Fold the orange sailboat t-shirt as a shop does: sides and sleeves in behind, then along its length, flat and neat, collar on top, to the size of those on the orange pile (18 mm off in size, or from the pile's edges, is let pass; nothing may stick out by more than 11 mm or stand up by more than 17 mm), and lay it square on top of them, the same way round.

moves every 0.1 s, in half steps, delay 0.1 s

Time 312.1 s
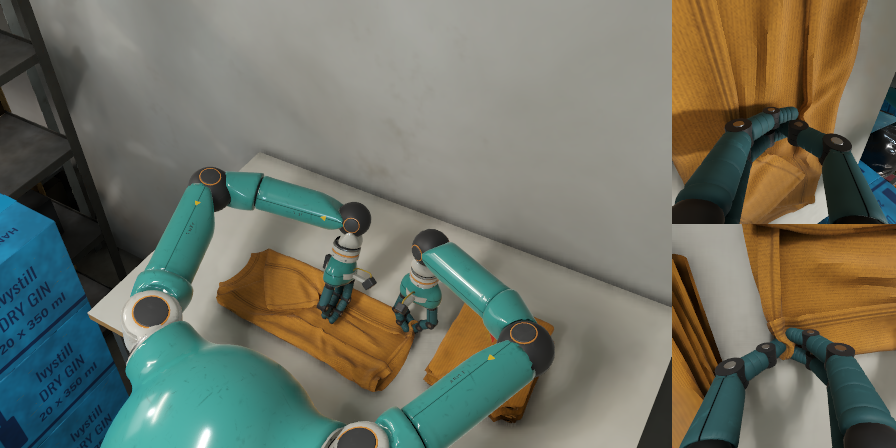C544 R526827505488599498420491559000t500495645i512510647m488512645e565761439 L481827512474591466446458427000t500499639i512507641m488502643e423759541

L498496496503500495500t500516504i500480507m500484505
L496490492506500495500t500526505i500472507m500475505
L494488491510500493500t500531505i500466508m500473505e484478501
L494490488511500491500t500528505m500477503e484476498
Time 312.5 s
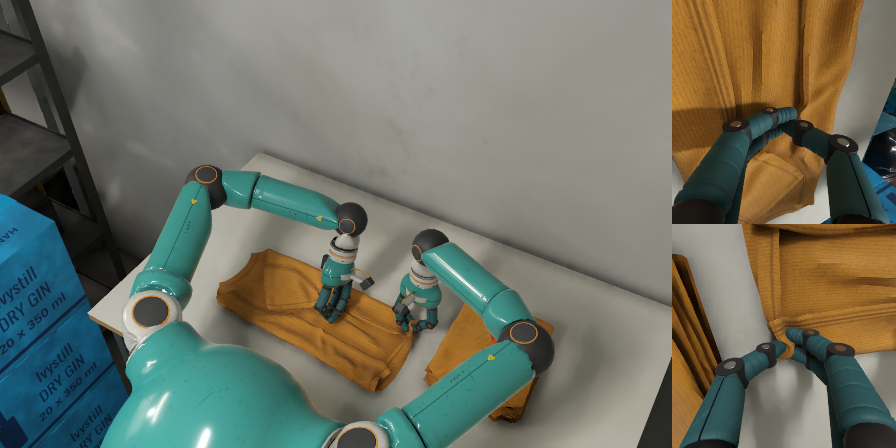C544 R526827505488599498420491559000t500495645i512510647m488512645e565761439 L480825510478593471444464425015t500518643i512489646m488483648e420757542

L492490487513500489500t500513501i500483502m500489500
L492492487511500491500t500503500
L492494487511500491500t500499501i500498499m500499499
L490498486510500493500m500501499
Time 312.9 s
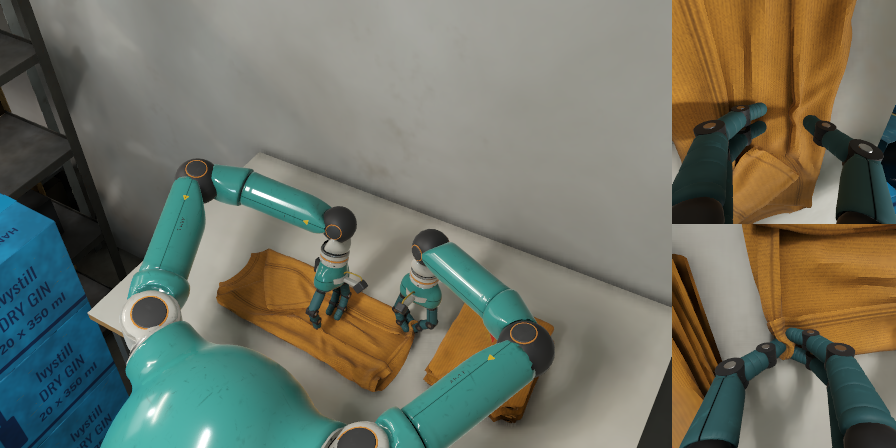C544 R526827505488599498420491559000t500495645i512510647m488512645e565761439 L478824508484596478442473423040t500530644i512473648m488472648e417754541

L489500485509500494500i500501499
L488500482506500495500t500499500
L488502482506500495500m500501500
L492502484506500495500t500499501i500501500
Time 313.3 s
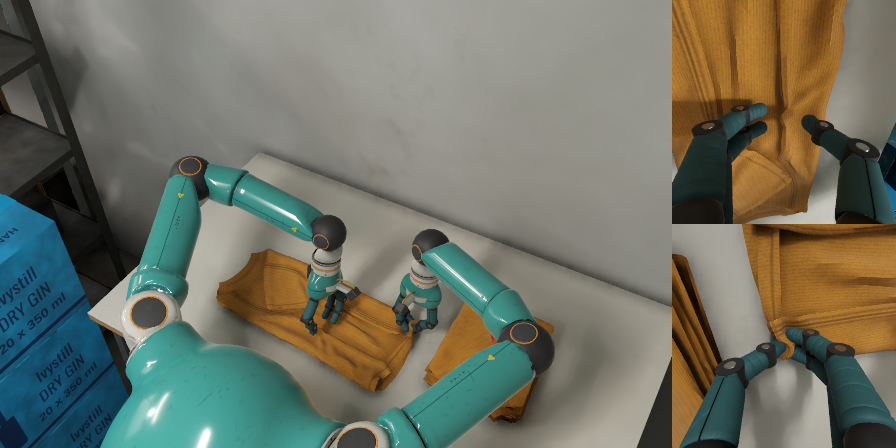C544 R526827505488599498420491559000t500495645i512510647m488512645e565761439 L476824504490598485441482421038t500528645i512474647m488473647e414751541

L494502488505498496500
L496502492505498496500
L496504495505500496500t500499500
L498506499t500499500m500501500
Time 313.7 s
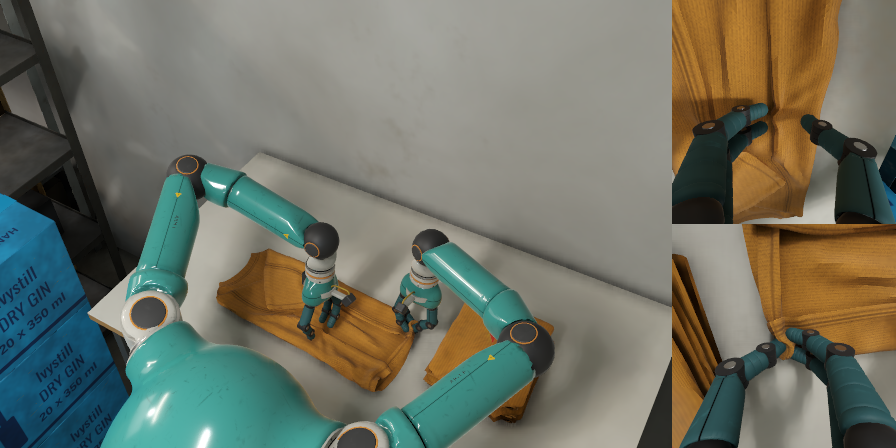C544 R526827505488599498420491559000t500495645i512510647m488512645e565761439 L475825503493599489441487420036t500527646i512474647m488474647e413751541

L498510499503500500500t500499500
L498512499503500500500
L501512498
L500508500501500498500
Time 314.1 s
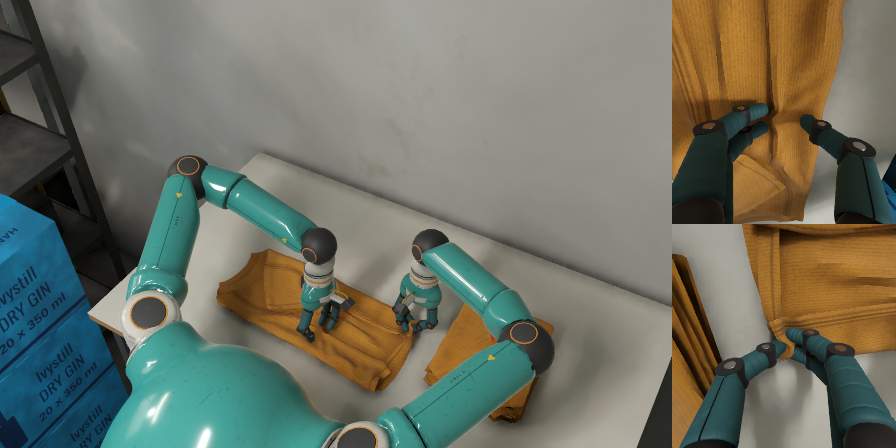C544 R526827504488599498420491559000t500495645i512510647m488512645e565761439 L475827502493599491441489420035t500526646i512474647m488475647e414752542

L500504500
hold
hold
L502500501t500495500i500506500m500507500
L502500504
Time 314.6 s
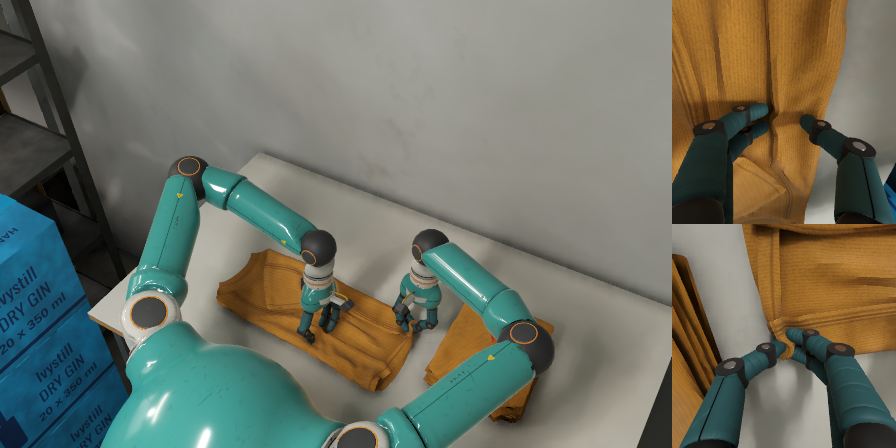C544 R526827505488599498420491559000t500495645i512510647m488512645e565761439 L475828502494599492441490420033t500525646i512475647m488476647e414752542

L504500505t500495500i500506499m500507499
L504500505t500495500i500506499m500507499
L502502504t500495500i500506500m500506500
L502502504t500495500i500505500m500505500e501494498
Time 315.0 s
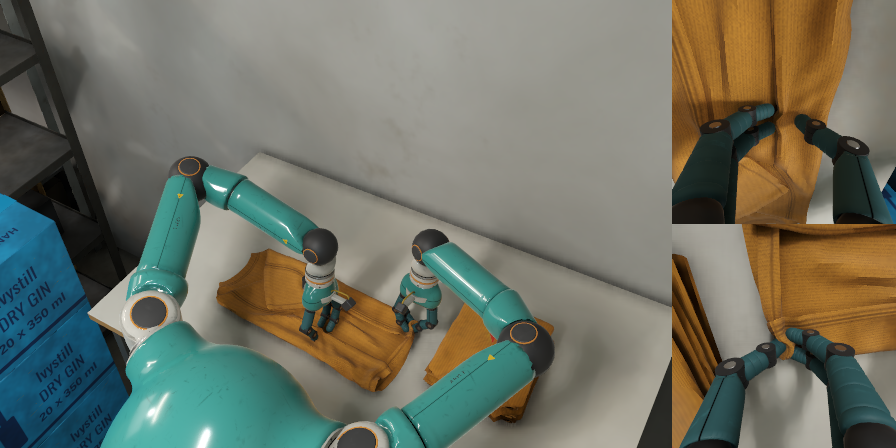C544 R526827505488599498420491559000t500495645i512510647m488512645e565761439 L475828503494599492441490420019t500520646i512482646m488484647e414752542

Lt500495500i500505500m500505500
L503500502t500495500i500505500m500506500
L502500504t500495500i500505500m500505500
L504500505t500495500i500505500m500506500
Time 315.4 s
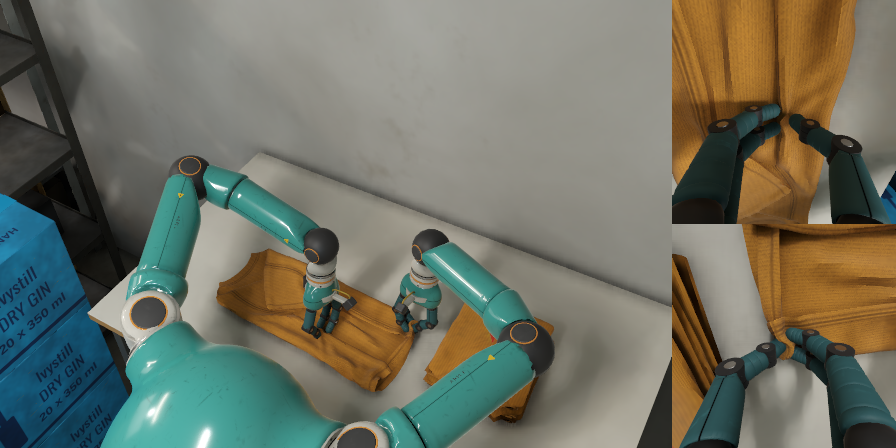C544 R526827504488599498420491559000t500495645i512510647m488512645e565761439 L476828504494599492441490420007t500513646i512488647m488490647e414751541

L504500505t500495500i500505500m500506500
L502502504t500495500i500505500m500506500
L502502504t500495500i500505500m500506500
L502502504t500494500i500506500
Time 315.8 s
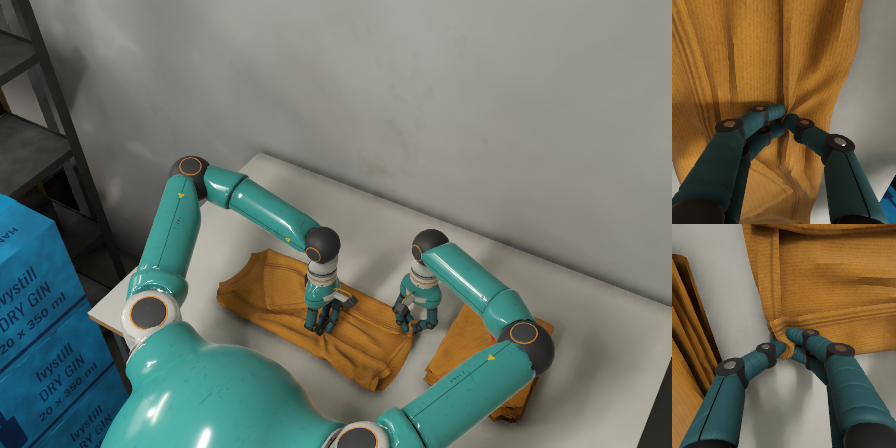C544 R526827504488599498420491559000t500495645i512510647m488512645e565761439 L476828505494599492441490420000t500508646i512493647m488495648e414752541

Lt500493499i500506499
Lt500491496i500506497m500509496
Lt500480489i500516492m500518491
Lt500470480i500524486m500525485
Lt500468479i500526485m500526484
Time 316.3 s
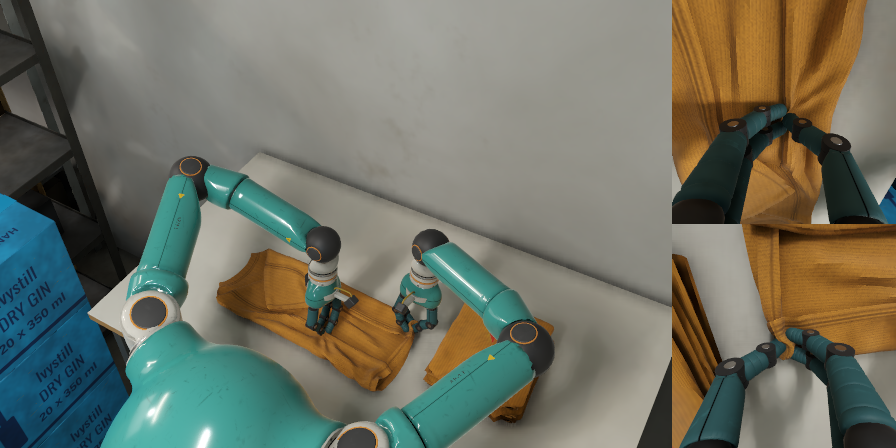C544 R526827504488599498420491559000t500495645i512510647m488512645e565761439 L477828505494599492441490420000t500506646i512495647m488498648e414752541

hold
Lt500470480
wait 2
L502498501
L502496501
L503494502499502502500
L502492504
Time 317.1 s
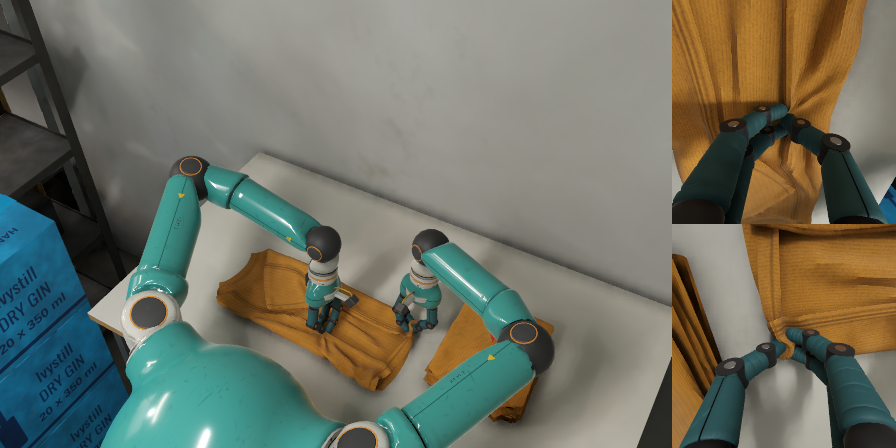C544 R526827505488599498420491559000t500495645i512510647m488512645e565761439 L477828505494599491441489420000t500505646i512495647m488500647e415752541

L504494505499500502500
L504496505
L505498506497500500500
L505500506496500502500
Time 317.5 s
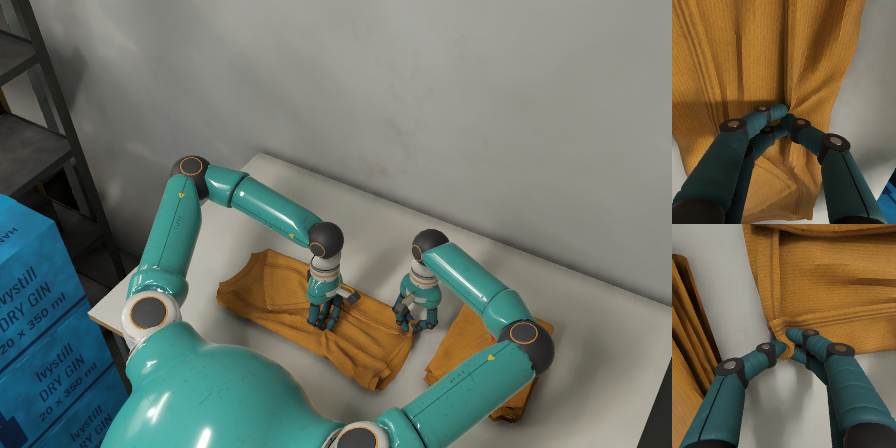C544 R526827505488599498420491559000t500495645i512510647m488512645e565761439 L478826506493599490440488421000t500505646i512495647m488500647e415752541

L506502509498500503500
L506500509498500503500
L507500510496500502500
L509502511
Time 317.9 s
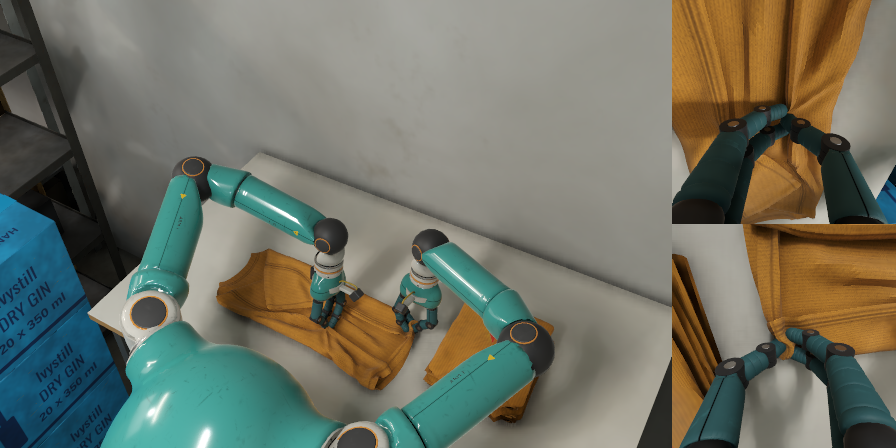C544 R526827504488599498420491559000t500495645i512510647m488512645e565761439 L479826508491599488441485421000t500505646i512495647m488500647e416753541

L506502509499500502500
L504500505499500502500
L503500502
hold
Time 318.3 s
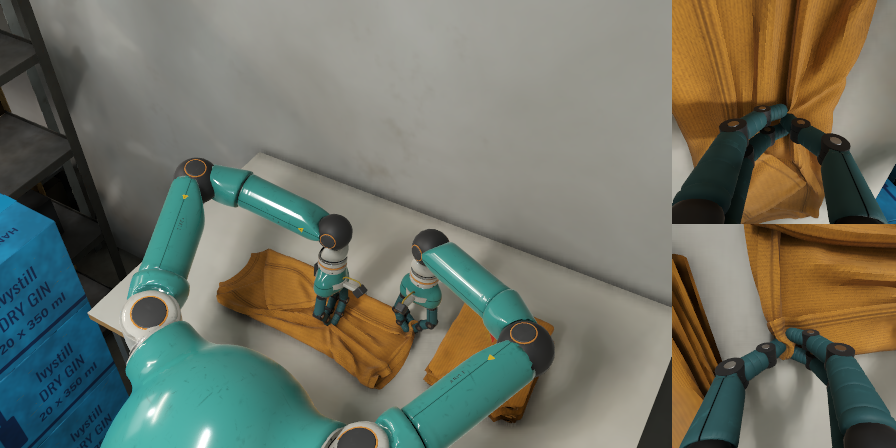C544 R526827505488599498420491559000t500495645i512510647m488512645e565761439 L480827510490599487441483421000t500505646i512495647m488500647e417753541

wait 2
L500500503t500471480i500525486m500522486
L502500504t500481487i500516491m500513491
L502500504501500498500t500500496i500499497m500495498
L502500504t500515500i500486499m500482500
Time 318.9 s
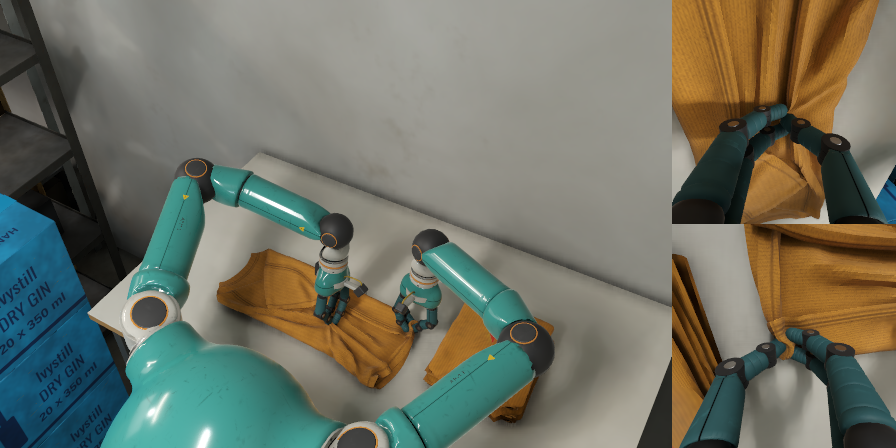C544 R526827505488599498420491559000t500495645i512510647m488512645e565761439 L481827510490599487441483421000t500505645i512495647m488500646e417753541

L504500505503500500500t500517501i500484500m500479501
L504500505503500500500t500515502i500486501m500483501
L502500504501500498500t500506501i500494501m500493501
L501500506501500498500t500501500
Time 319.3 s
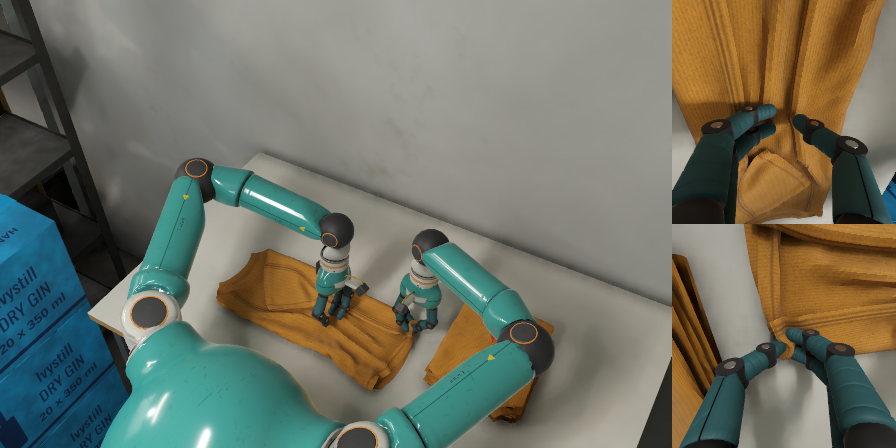C544 R526827505488599498420491559000t500495645i512510647m488512645e565761439 L481827511490599488441485421022t500520645i512481646m488481646e417753541

hold
L502500501
hold
hold
hold
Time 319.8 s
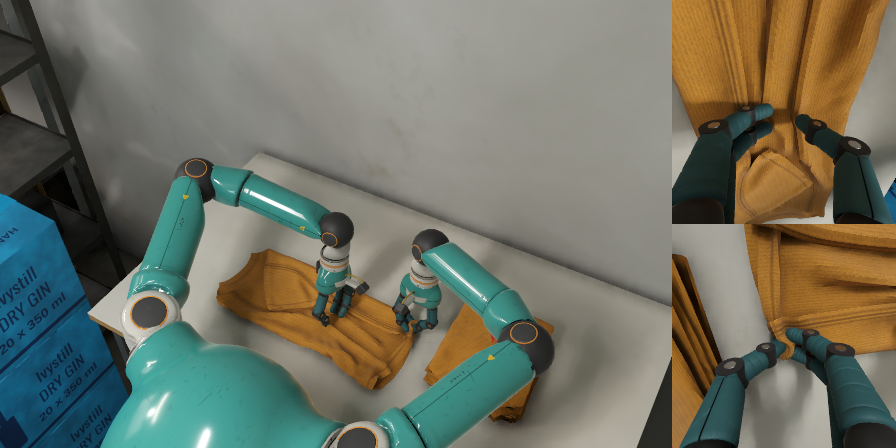C544 R526827505488599498420491559000t500495645i512510647m488512645e565761439 L482827512491599489441486421024t500521645i512480647m488480647e417753541

L500496500501498498500t500504500i500496500m500496500
L500492500t500508500i500492500m500492500
L500488500501496498500
L498484499503496500500
L500480497504494498500
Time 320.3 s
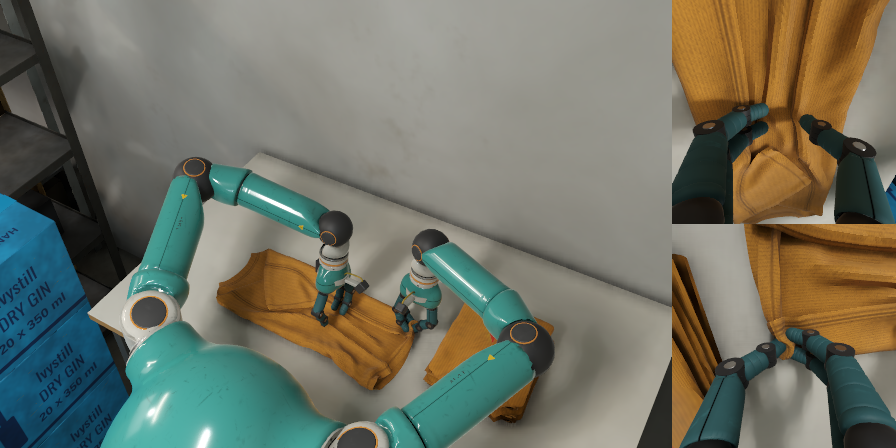C544 R526827505488599498420491559000t500495645i512510647m488512645e565761439 L482825512492599489442487420037t500528645i512474647m488474647e416752541

L500478497502494497500
L500478497502494497500
L499478494504490498500e496480495
L500480493504484498500e496480495
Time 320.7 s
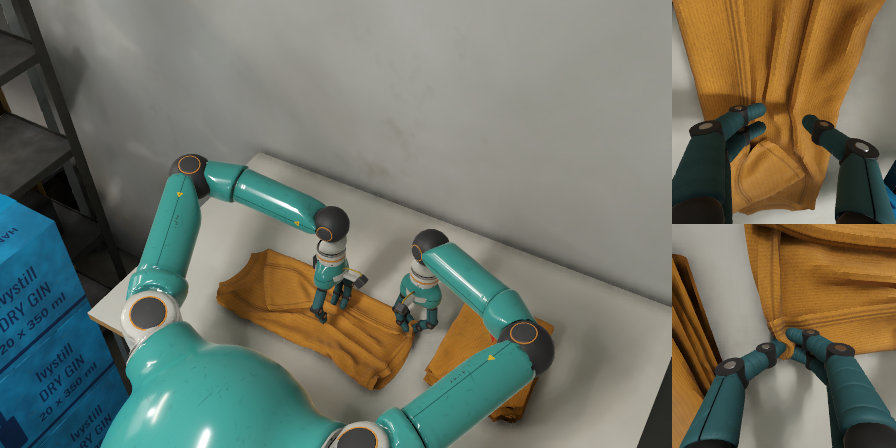C544 R526827505488599498420491559000t500495645i512510647m488512645e565761439 L481820511495600492446490416040t500529645i512472647m488472647e415748541

L501482488504476498500e496480495
L501486481502470497500
L502488477502468497500
L505486472502468497500
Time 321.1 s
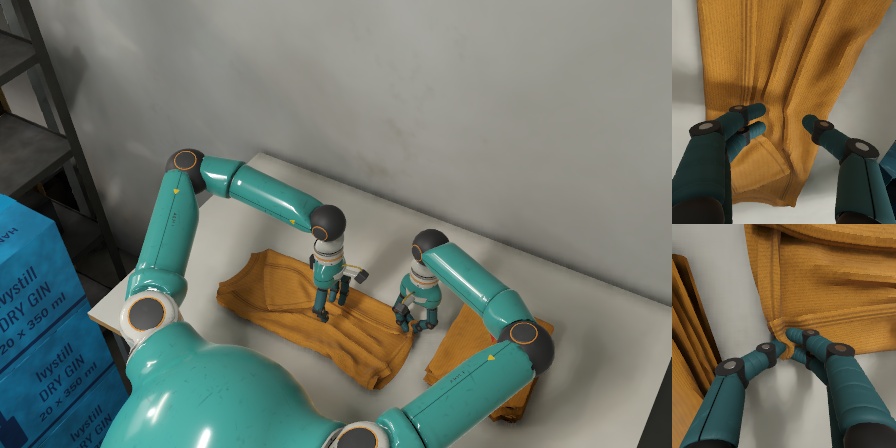C544 R526827504488599498420491559000t500495645i512510647m488512645e565761439 L482817509498600494460493409040t500529645i512472647m488472647e414746540

L507486466504466498500
L508490461504466498500
L511490461502466497500
L512492459502468497500
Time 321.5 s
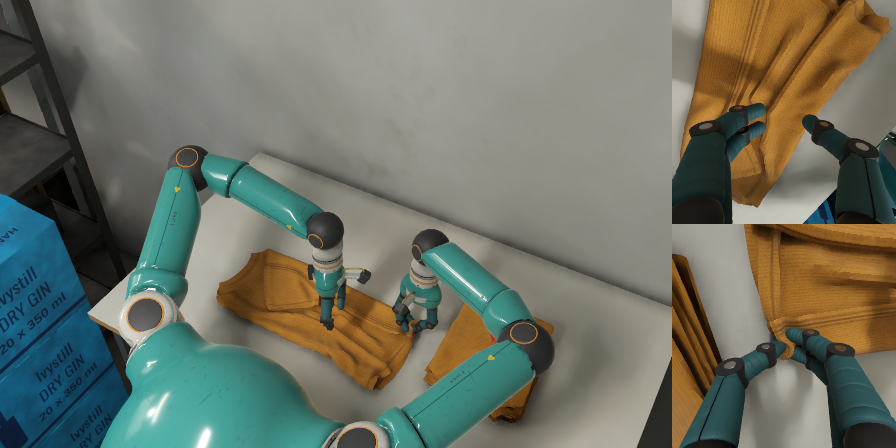C544 R526827504488599498420491559000t500495645i512510647m488512645e565761439 L483814502501600496484497401040t500529645i512472647m488472647e417742538

L512492459503466495500
L512494462502466497500e529476484
L514496466502466497500
L515498469502468497500
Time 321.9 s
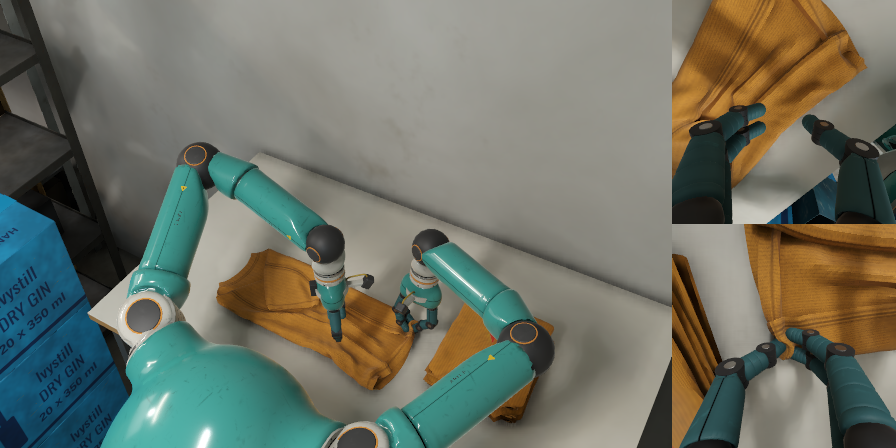C544 R526827505488599498420491559000t500495645i512510647m488512645e565761439 L486812492504600500512499401040t500529645i512472647m488472647e424737535

L515500472503468500500
L516500474503468500500
L516500474503468500500
L516502474503468500500
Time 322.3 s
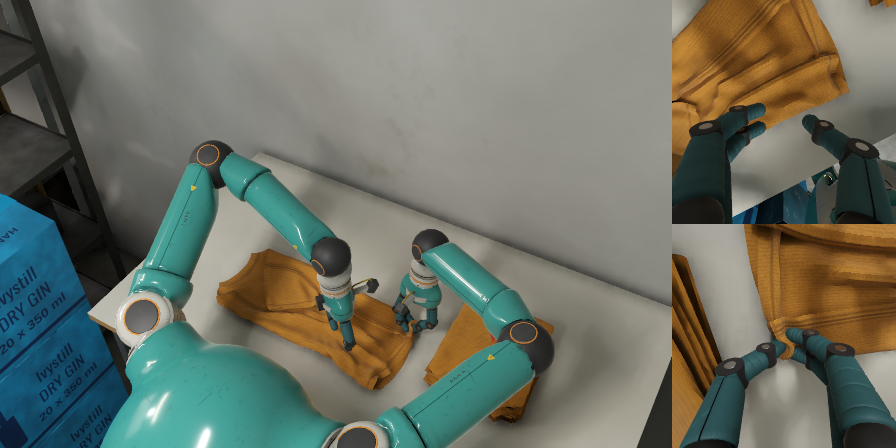C544 R526827505488599498420491559000t500495645i512510647m488512645e565761439 L489812487505600503533501406040t500529645i512472647m488472647e430735532

L516504477503470500500
L518504478501470498500e531486478
L518506478501470498500
L518506478503470500500
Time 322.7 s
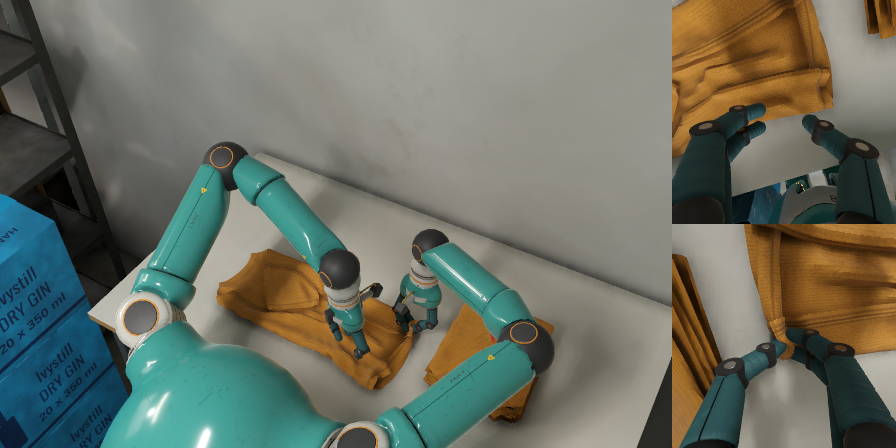C544 R526827505488599498420491559000t500495645i512510647m488512645e565761439 L492813482504600506554503416040t500529645i512472647m488472647e437733527

L518508478503470500500
L515508482502474501500
L515506486502478501500
L511506488501482498500
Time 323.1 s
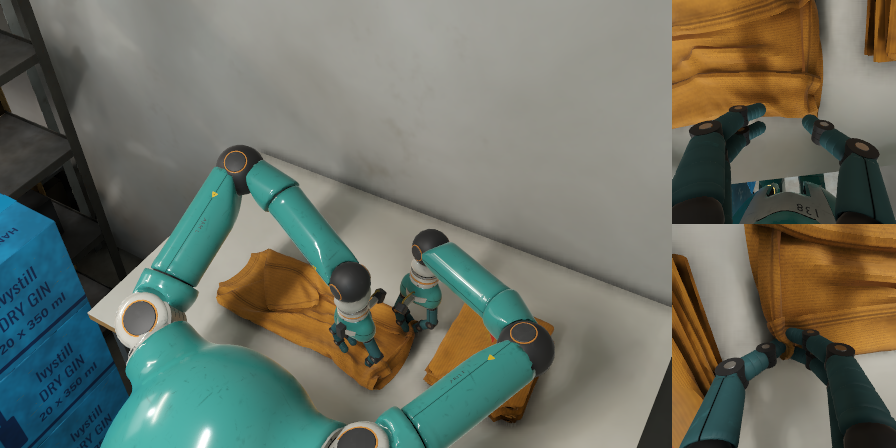C544 R526827504488599498420491559000t500495645i512510647m488512645e565761439 L496815478502600509571504430040t500529645i512472647m488472647e444732523

L510504490501484498500
L509504491500488500500
L506504495500492500500
L504502498500496500500
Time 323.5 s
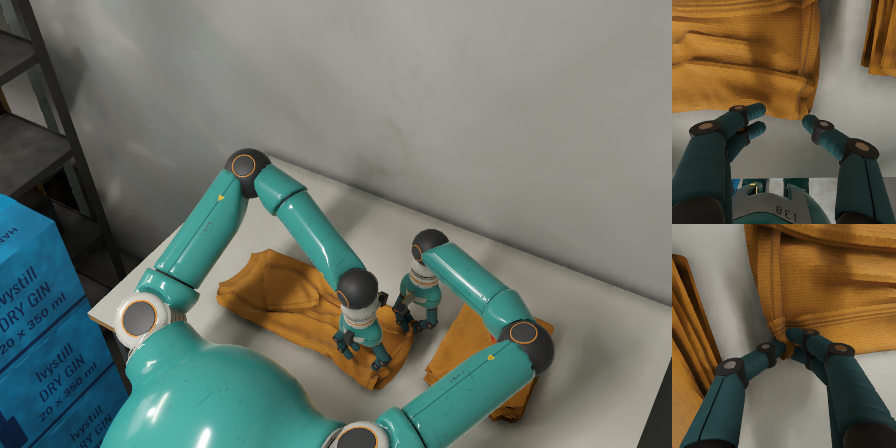C544 R526827505488599498420491559000t500495645i512510647m488512645e565761439 L498816475502599510579505439040t500529645i512472647m488472647e448731520

hold
L500500500
hold
L500502500
L504506498
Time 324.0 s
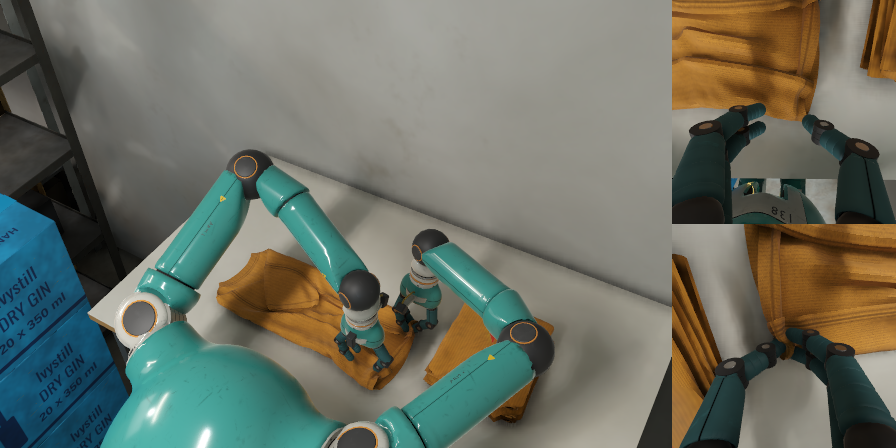C544 R526827505488599498420491559000t500495645i512510647m488512645e565761439 L499816475501599510580505441040t500529645i512472647m488472647e449732520

L509510494
L514516490
L515522489
L510524493502500501500
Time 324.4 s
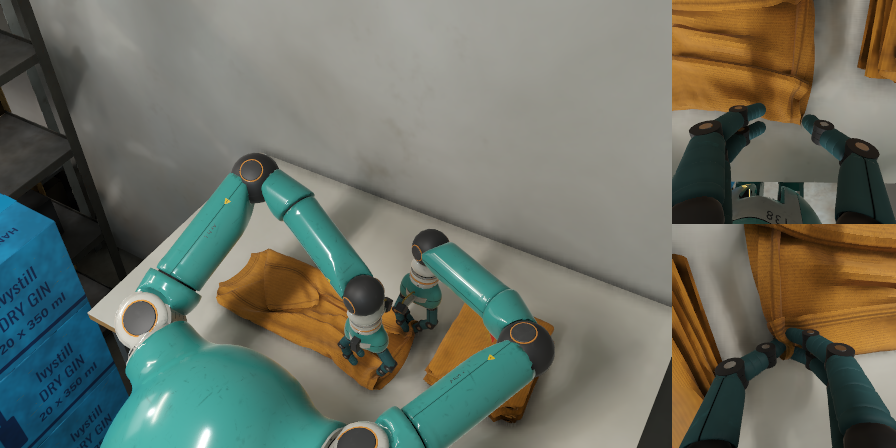C544 R526827504488599498420491559000t500495645i512510647m488512645e565761439 L501819473501599510580505441040t500529645i512472647m488472647e451733519

L505524496e516510492
L501526498e511508495
L500528500e508510499
L500524500
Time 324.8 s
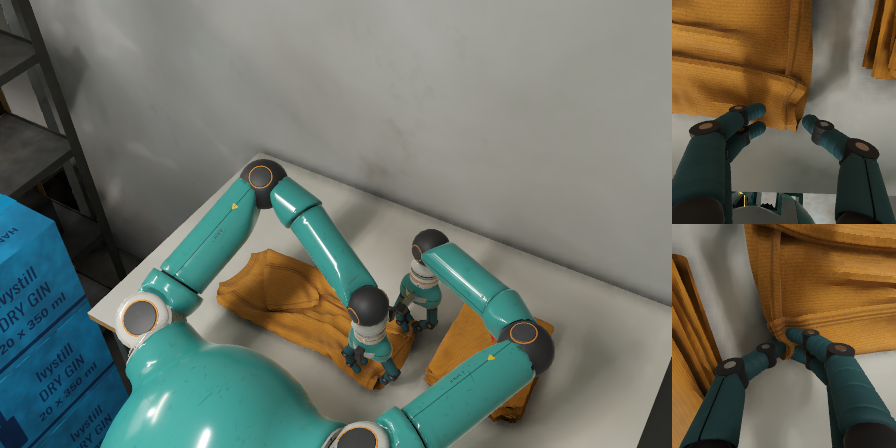C544 R526827505488599498420491559000t500495645i512510647m488512645e565761439 L502825473501599511580506441040t500529645i512472647m488472647e455736517

L500518500
hold
L500504500
hold
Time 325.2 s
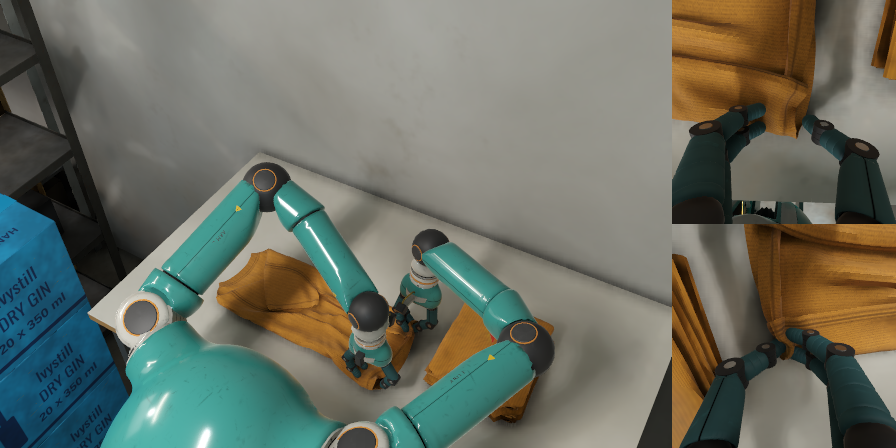C544 R526827505488599498420491559000t500495645i512510647m488512645e565761439 L502827473501599511580506441040t500529645i512472647m488472647e456737517

L500500500
hold
L500502500
L500504500
L500506500
hold
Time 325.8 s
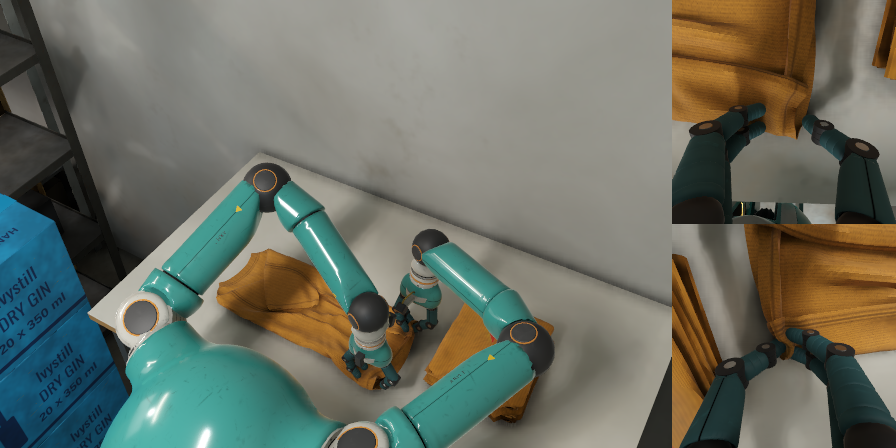C544 R526827505488599498420491559000t500495645i512510647m488512645e565761439 L502828473501599511580506441040t500529645i512472647m488472647e456738517

L500504500
L500506500
hold
L499502502
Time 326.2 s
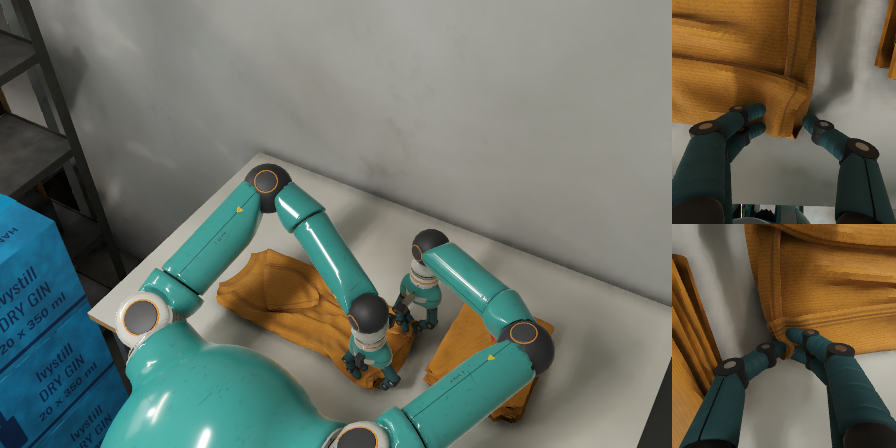C544 R526827504488599498420491559000t500495645i512510647m488512645e565761439 L502829473501599511580506441040t500529645i512472647m488472647e456738517

L499502502
L500504500
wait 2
Lt500496500i500504500m500504500
L499504502t500495500i500505500m500505500
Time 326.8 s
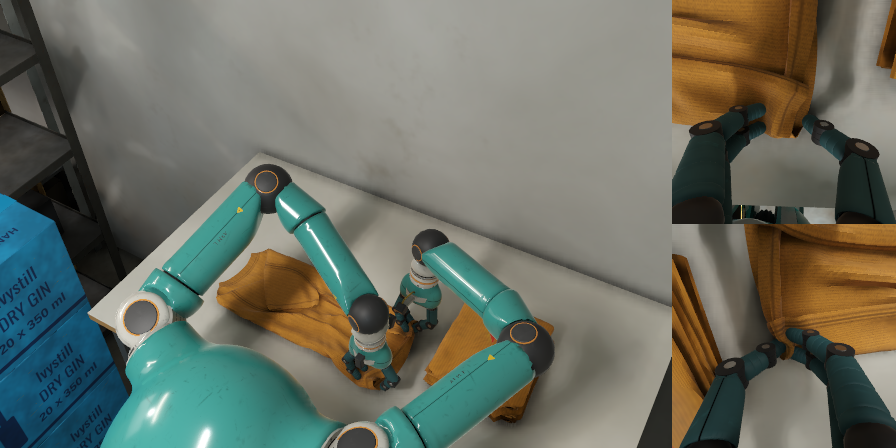C544 R526827504488599498420491559000t500495645i512510647m488512645e565761439 L502829473501599511580506441040t500529645i512472647m488472647e456739517

Lt500495500i500505500m500505500
L498502503t500495500i500505500m500505500
Lt500495500i500505500m500505500
L498504503t500495500i500505500m500505500
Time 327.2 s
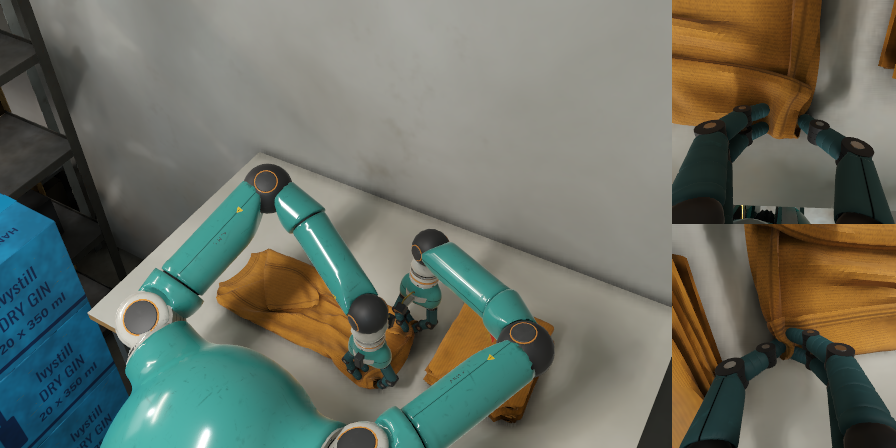C544 R526827504488599498420491559000t500495645i512510647m488512645e565761439 L502829473501599511580506441030t500524645i512477647m488476646e456738517

Lt500495500i500505500m500505500
L497504500t500495500i500505500
L497504500t500495500i500505500m500504500
L498504503t500495500i500505500m500504500
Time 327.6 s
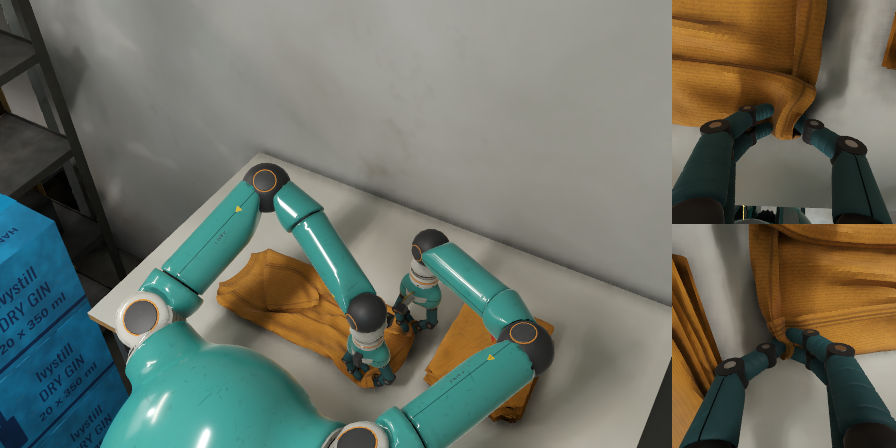C544 R526827504488599498420491559000t500495645i512510647m488512645e565761439 L501829474501599511580506441019t500517645i512482647m488480646e456738518

L498502503t500495500i500505500m500504501
Lt500495500i500506500m500504501
L499504502t500495500i500506500m500504501
L497504500t500494500i500506500m500505500
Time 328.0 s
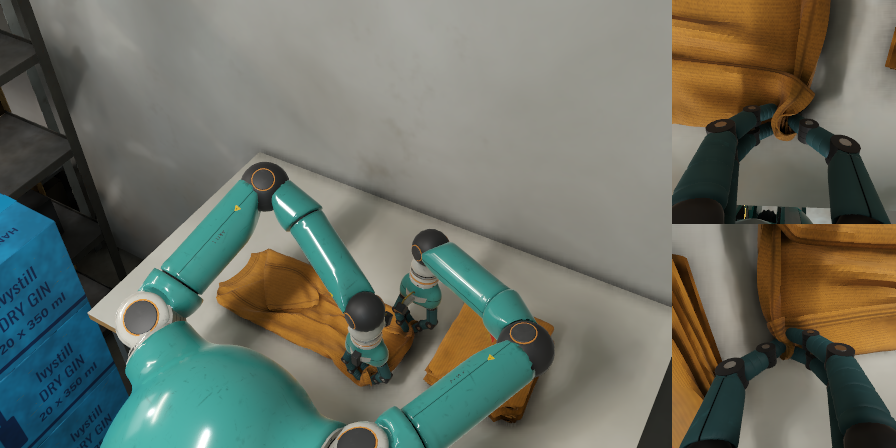C544 R526827504488599498420491559000t500495645i512510647m488512645e565761439 L500829474501599511580506441010t500512646i512486647m488485647e455738518

L497504500t500494499i500507499m500506499
Lt500497499i500508499m500506500
Li500503499m500506500
Lt500495498i500504498m500502499
Lt500483493i500512495m500510496
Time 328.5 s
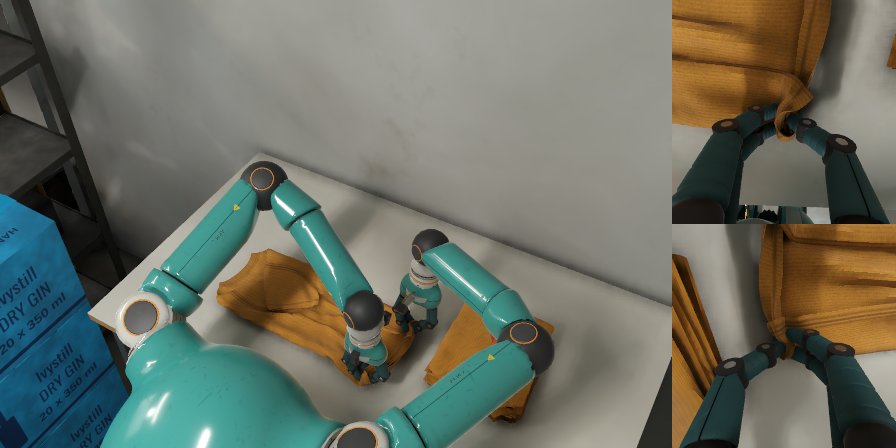C544 R526827504488599498420491559000t500495645i512510647m488512645e565761439 L500829475501599511580506441006t500511647i512489648m488488647e454738519

L500504500t500473485i500521490m500518491
Lt500467479i500526486m500524487
Lm500523488
Lt500469480i500525487
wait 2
R500496500 L500498500
R502492501 L500492500
R502486501 L500486500499500502500
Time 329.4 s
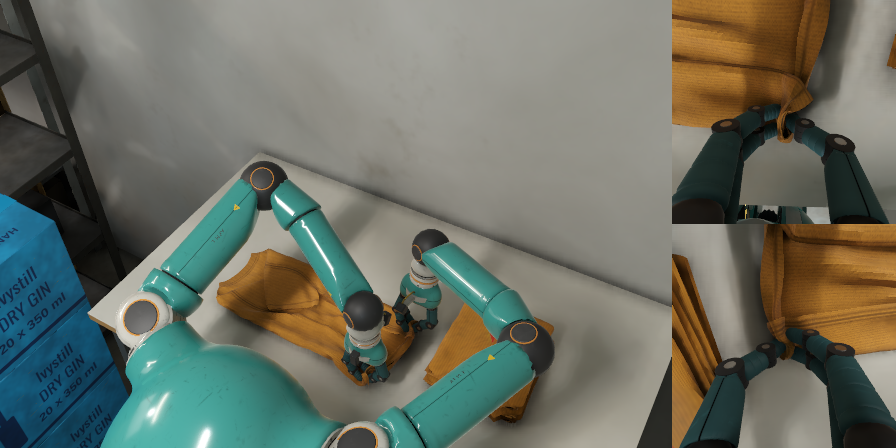C544 R526826504488599498420491559000t500495645i512510647m488512645e565761439 L500828475501599511580506441002t500509646i512490647m488490646e454738519

R500482500499500502500 L501480498500500503500
R501476498500500503500 L502472497
R504472498 L502468497503500502500
R504470498 L505464496502500504500
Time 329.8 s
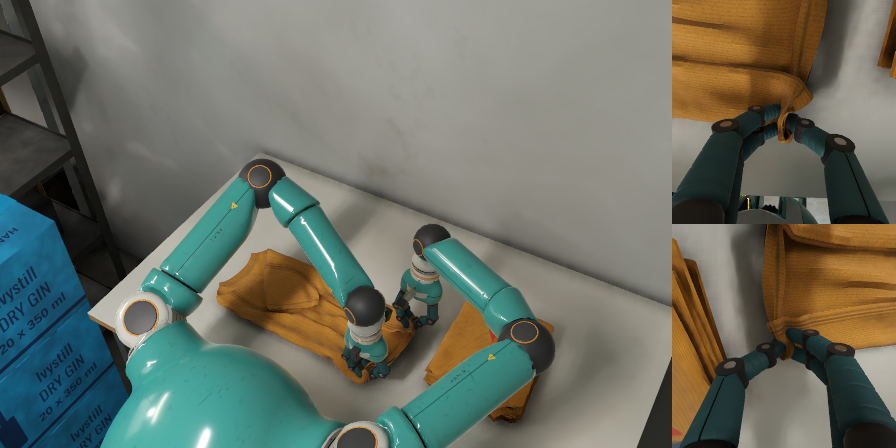C544 R526822504487599499420490559000t500495645i512510647m488512645e565759438 L500824474499599511580507441002t500509646i512490647m488490646e453735518

R504468498 L505464496
R504466498500500503500e503480492 L505462496500500503500
R507464497e503478490 L506462495502500504500
R509464494502500501500 L509462491504500505500
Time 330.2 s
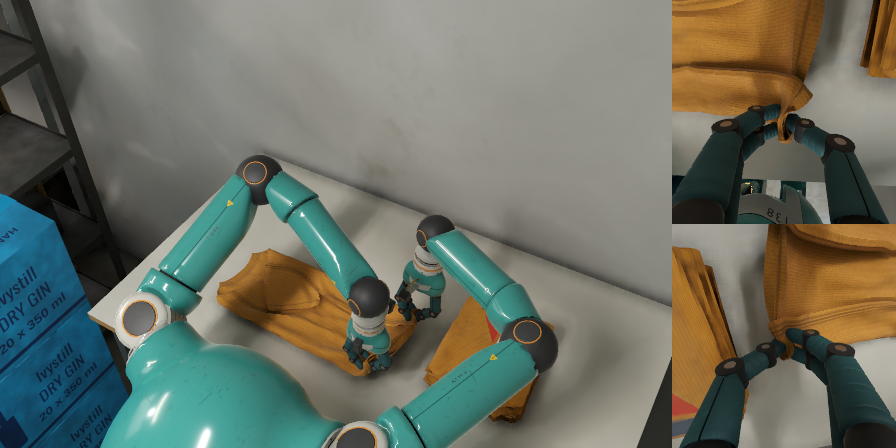C544 R527816504486599499420489559000t500495645i512510647m488512645e566756437 L501816473497599512580509441002t500509646i512490647m488490646e453732517

R510466493502500504500 L510462490
R514464490502500504500 L513462489503500502500
R517462490502502504500 L516460487502500504500
R516462487502500504500 L518462486504500505500
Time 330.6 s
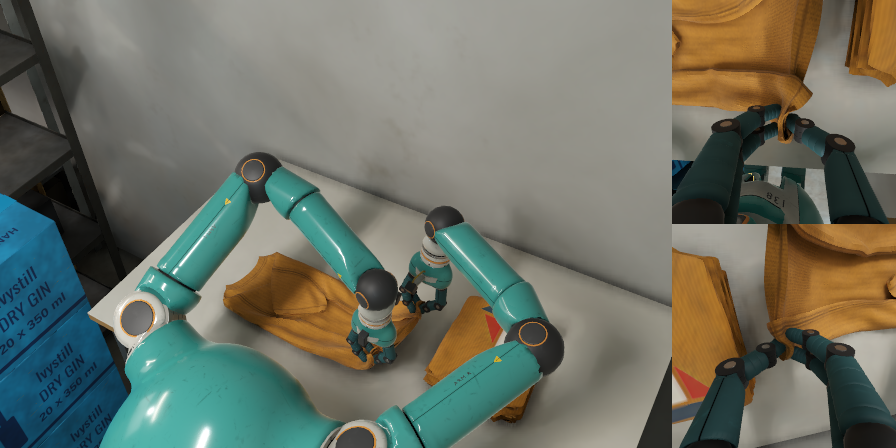C544 R530808502484599500420487559000t500495645i512510647m488512645e567753433 L503808472495599514580513441002t500509646i512490647m488490646e454728513

R520464485503500502500 L519464487
R520466485503500502500 L520466485503500502500
R520470485 L520468485503500502500
R520472485 L522472483
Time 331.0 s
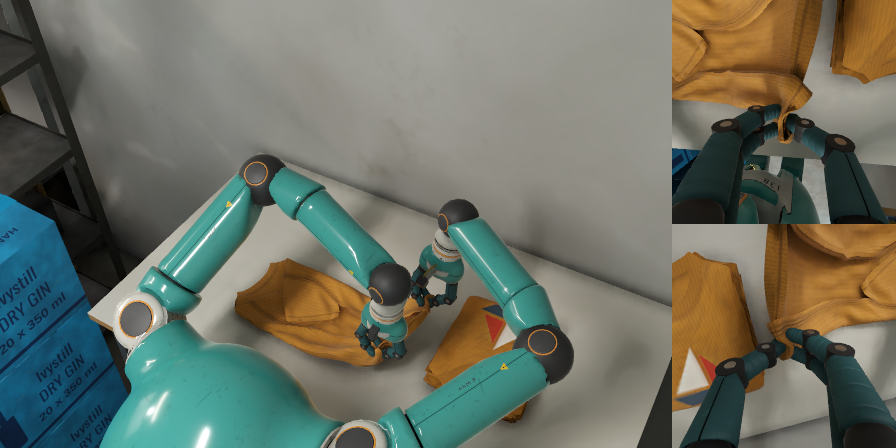C544 R533800499481598503421483559000t500495645i512510647m488512645e569750428 L507800468492598516579516441002t500509646i512490647m488490646e457725508

R522474483 L524474483
R524476483 L525474481
R527476480e506488475 L525476481
R525478481e505486476 L525480481e514496470
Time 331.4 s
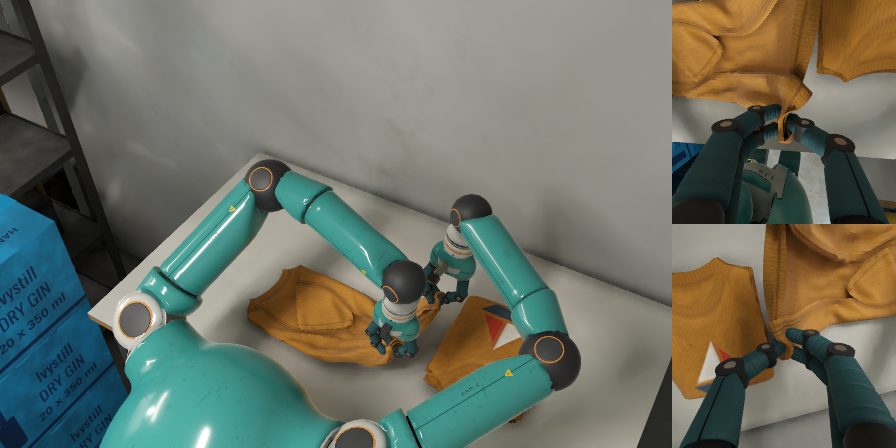C544 R539793495481598503421483559000t500495645i512510647m488512645e571748422 L513793464491598517579517441002t500509646i512490647m488490646e461724501

R524482483 L524482483
R523484485500500500500 L523482485
R519490487 L519490487
R514492490 L515492489
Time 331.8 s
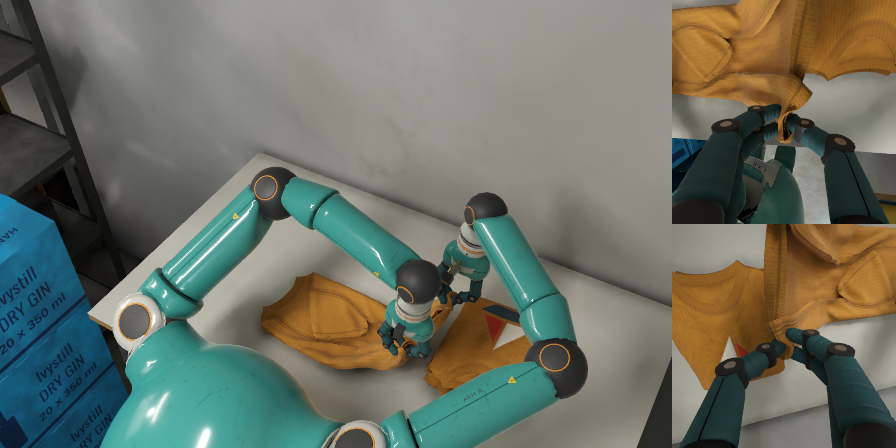C544 R544790492481598503421483559000t500495645i512510647m488512645e572747419 L517790461491598517579517441002t500509646i512490647m488490646e463724496

R510494493 L510494493
L505496496
hold
R500500500
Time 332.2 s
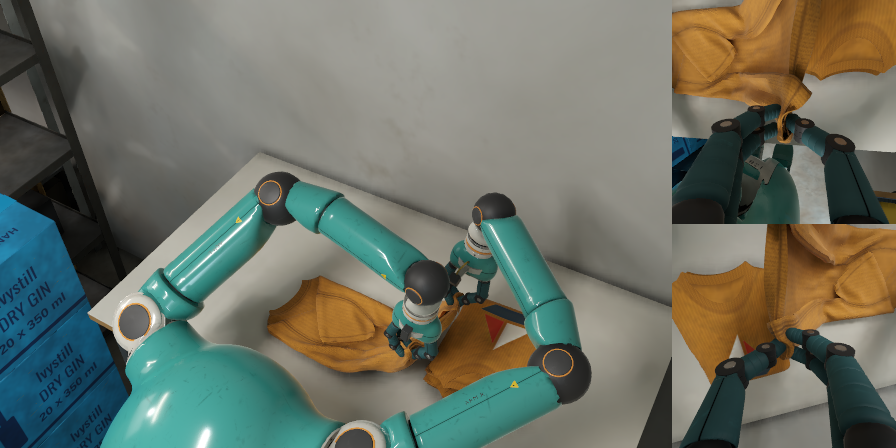C544 R546788490481598503421483559000t500495645i512510647m488512645e572746417 L520789459491598517579517441002t500509646i512490647m488490646e465724494

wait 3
R496498502 L496500502
R491498506 L492498504
R486496510 L489496509498500499500
R485496511498500499500 L485494511
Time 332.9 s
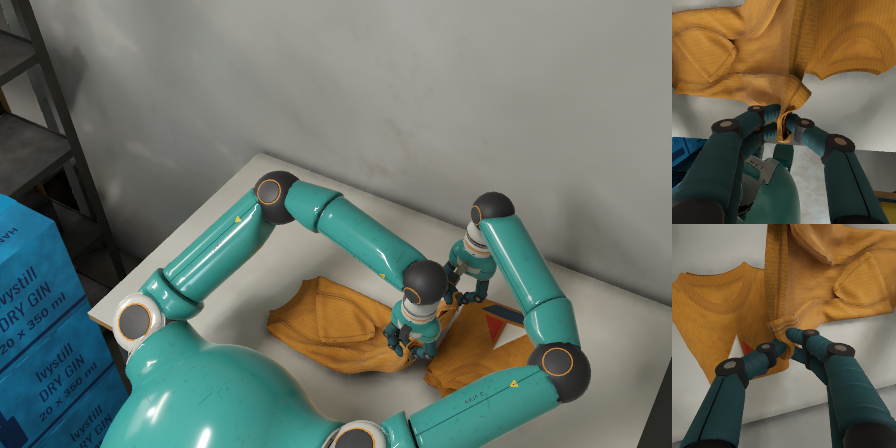C544 R545788491481598503421483559000t500495645i512510647m488512645e572746418 L519788459492598517579517441002t500509646i512490647m488490646e464724495

R481494513 L481494513498500499500
R478494517500500497500 L478494514498500499500
R475494519498500496500 L476494517498500499500
R472494519 L473494520498500499500e476502534
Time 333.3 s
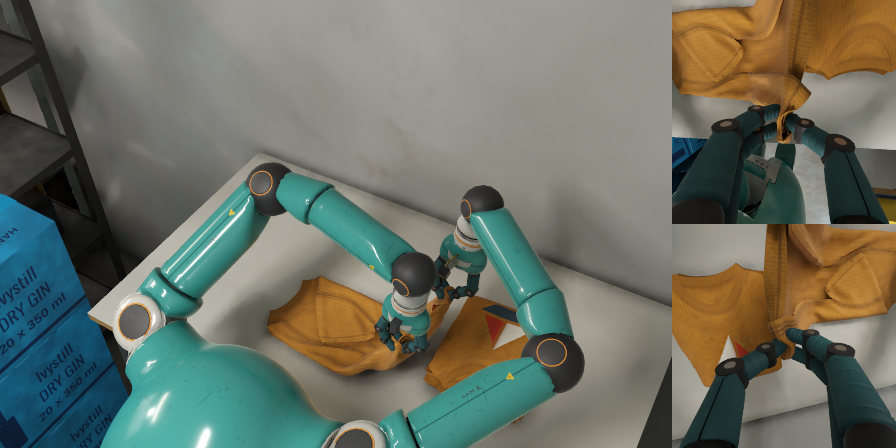C544 R540787494482598502421484559000t500495645i512510647m488512645e569745424 L514787463493599516579515441002t500509646i512490647m488490646e459722501

R467494523498500496500e481486531 L468494524497500498500e474510543
R464494526 L465494525497500498500e470506542
R463494528498500496500 L464494526498500496500e463498538
R464498526498500496500 L464498526
